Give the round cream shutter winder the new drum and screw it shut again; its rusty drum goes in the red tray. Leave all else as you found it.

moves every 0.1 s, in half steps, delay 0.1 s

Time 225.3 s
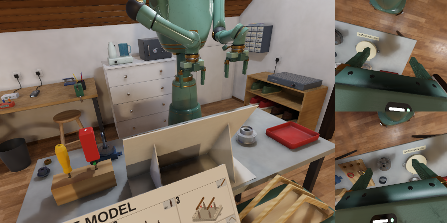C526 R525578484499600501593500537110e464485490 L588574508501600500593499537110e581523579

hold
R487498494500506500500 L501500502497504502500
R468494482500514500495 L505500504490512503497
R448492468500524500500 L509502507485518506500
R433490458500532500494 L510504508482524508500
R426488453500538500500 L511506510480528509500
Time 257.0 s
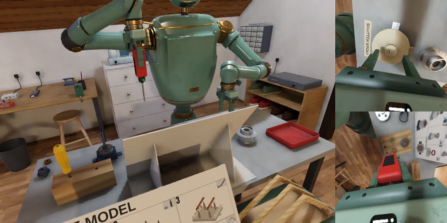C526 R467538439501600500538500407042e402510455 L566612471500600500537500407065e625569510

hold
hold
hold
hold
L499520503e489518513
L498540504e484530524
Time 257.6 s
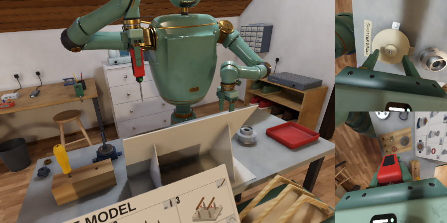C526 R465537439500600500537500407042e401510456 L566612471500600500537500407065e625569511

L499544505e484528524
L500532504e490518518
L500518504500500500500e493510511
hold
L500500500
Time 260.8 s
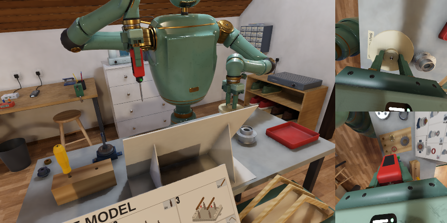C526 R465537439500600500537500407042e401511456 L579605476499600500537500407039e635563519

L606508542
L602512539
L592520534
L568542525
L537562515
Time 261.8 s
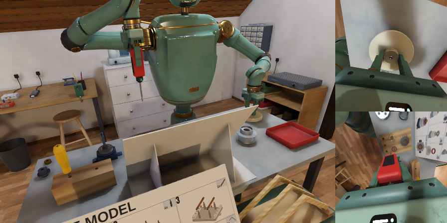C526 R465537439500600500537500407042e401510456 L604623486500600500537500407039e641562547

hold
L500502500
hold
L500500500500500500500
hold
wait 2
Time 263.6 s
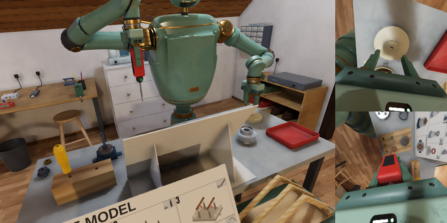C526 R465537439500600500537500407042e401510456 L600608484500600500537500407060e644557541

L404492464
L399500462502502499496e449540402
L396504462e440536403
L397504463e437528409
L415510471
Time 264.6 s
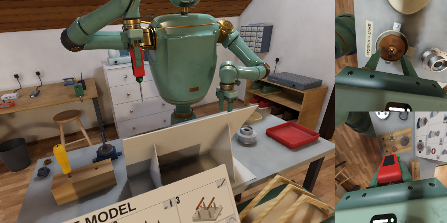C526 R465537439500600500537500407042e401510456 L566613472501600501537500407056e624571512

hold
hold
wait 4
L503500501
hold
hold
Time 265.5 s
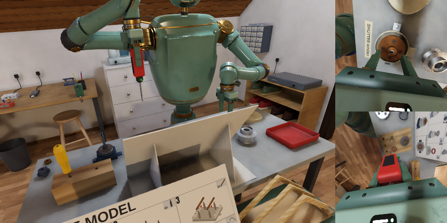C526 R465537439500600500537500407042e401510456 L566613472500600500537500407056e624571512

hold
L500512500
L500528500
L501536502
L501534502e488524523
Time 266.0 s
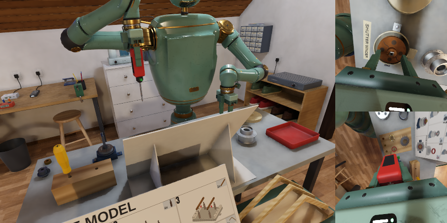C526 R465537439500600500537500407042e401510456 L566618472500600501537500407056e622573514

L501526502
L500518500
hold
hold
hold
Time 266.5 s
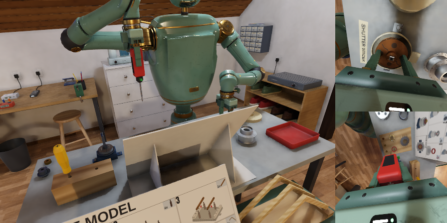C526 R465537439500600500537500407042e401510456 L566622471500600500537500407056e621576517

L501500502500500500460
L501500502500500500460
L501500502500500500460
L499500503500500500490
L499498503500500500490
L499498503500500500490
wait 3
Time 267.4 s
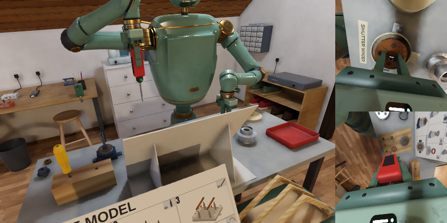C526 R465537439500600500537500407042e401510456 L566622471500600500537500407029e621576517

hold
L499480503
L499462503
L499452503
L498452504
L498452504
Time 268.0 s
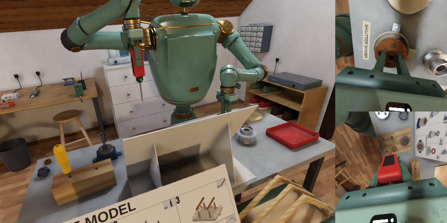C526 R465537439500600500537500407042e401510456 L566614471501600500537500407029e624571513

L499450503
L509444495e518466475
L521442488
L548462472
L577486457
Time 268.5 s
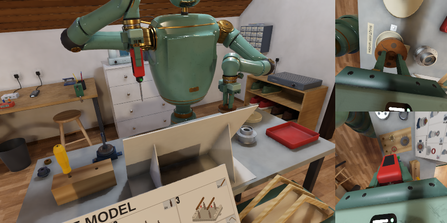C526 R465537439500600500537500407042e401510456 L571601469501600500537500407029e629562508

L593498450
L597500448498500501500e518502531
L597502448
L593504450
L595502449
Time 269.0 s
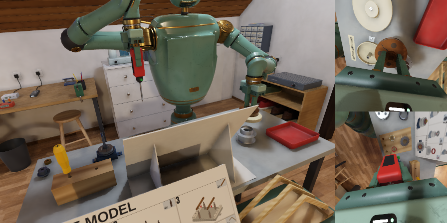C526 R465537439500600500537500407042e401510456 L593602456499600501537501407029e633562513

L595502449
L595502449e495500491
L593502450
L587506451
L580510455
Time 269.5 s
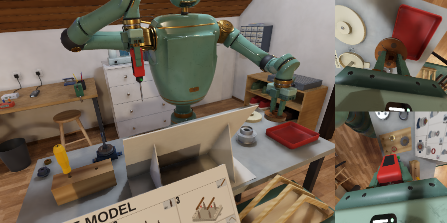C526 R465537439500600500537500407042e401510456 L618603443499600501537501407029e633560512

L556524469
L532536483
L512538493
L503530498
hold
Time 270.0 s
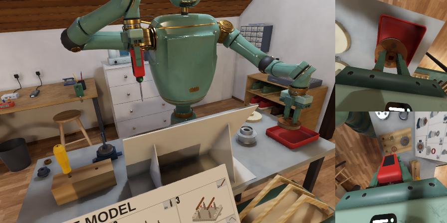C526 R465537439500600500537500407042e401510456 L628611437500600500537500407029e630562508

L498504501
hold
hold
hold
L511504491
L520512483
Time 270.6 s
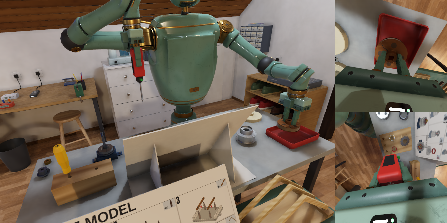C526 R465537439500600500537500407042e401510456 L628612437500600500537500407029e629562508

L517524485
L508534493
L500536500
L499528503
L498518501
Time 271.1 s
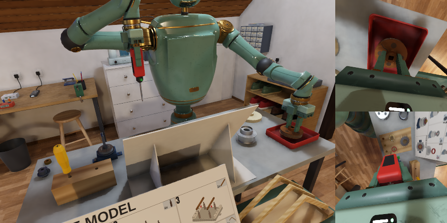C526 R465537439500600500537500407042e401510456 L631620434500600500537500407029e627563506

L500512500
L500508500
L501502502
hold
hold
L498498501500500500526
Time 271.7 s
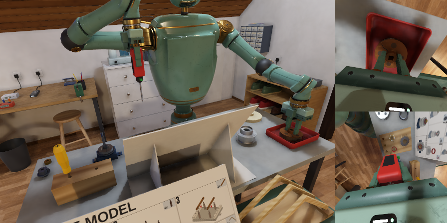C526 R465537439500600500537500407042e401510456 L631623434500600500537500407029e626564506

hold
hold
L501500502
L501496502
L501472502
L498444501
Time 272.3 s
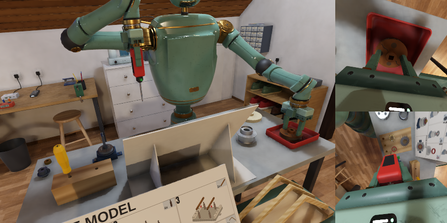C526 R465537439500600500537500407042e401510456 L631622434500600500537500407055e626564506

L494422501
L484416505
L459434510501494502500
L433456516501490502500
L411478522501486502500
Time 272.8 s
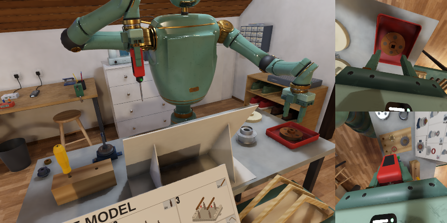C526 R465537439500600500537500407042e401510456 L625604435500600500539500408055e631559507

L397492526501486502500e491514501
L391500527503486501500
L390502526503486501500
L390500526501486502500
L390500526501486502500
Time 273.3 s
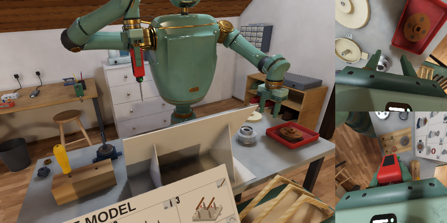C526 R465537439500600500537500407042e401510456 L599603442501600500550500414055e628562505

L388500527501486502500e470508473
L389500528501486502500e464508470
L391500527500486500500e462506467
L392500526500486500500e459500462
L392500526501486502500e453500460
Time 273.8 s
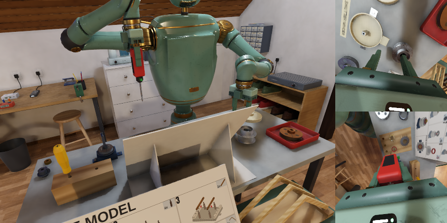C526 R465537439500600500537500407042e401510456 L571603449501600500561499421055e619563497

L392500526501486502500e446500460
L391500527501486502500e439500459
L391500527500486500500e434498460
L392500526500486500500e429498463
L394498525501486502500e424498466
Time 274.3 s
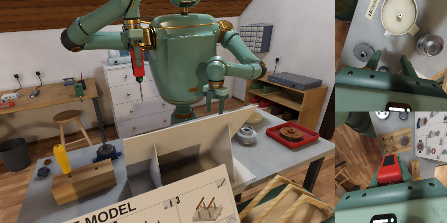C526 R465537439500600500537500407042e401510456 L545603455501600500570500429055e606563488

L394500525499486503500e423498471
L401504526498488501500e423500480
L428518519498490501500
L456530512
L482534506501498502500
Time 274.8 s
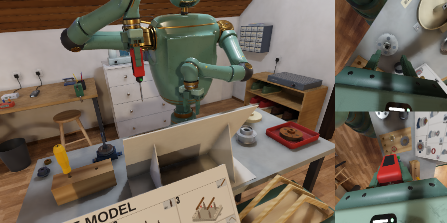C526 R465537439500600500537500407042e401510456 L519606461501600500578499438055e585564483

L495528503
L500516500
hold
hold
hold
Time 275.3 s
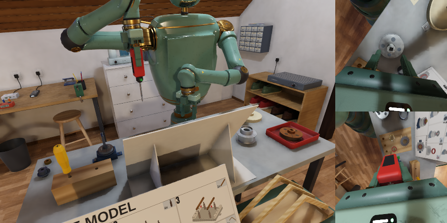C526 R465537439500600500537500407042e401510456 L517610461500600500579500438055e584566485

hold
L501518502
L502538503
L503548505e496534528
L500546504
L500538504
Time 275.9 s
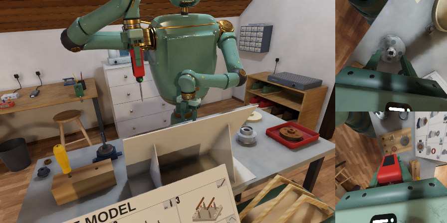C526 R465537439500600500537500407042e401510456 L518619462500600501579500438055e583572489

L501526502
L501512502
hold
hold
L501500502500502500460
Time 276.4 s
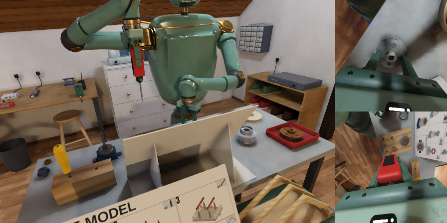C526 R465537439500600500537500407042e401510456 L518623462500600500579500438055e583574491

L501500502500502500460
L500500500500500500466
hold
hold
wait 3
L501472502
